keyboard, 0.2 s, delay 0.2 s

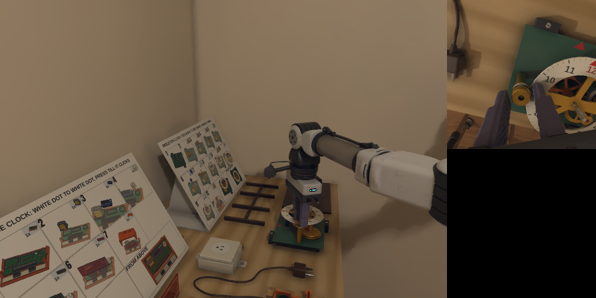R 195 414 723, 0 100 0, -19 0 98, 26. Base. Camera 1305, -1 29 96, 100 2 0

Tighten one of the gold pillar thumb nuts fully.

> q24
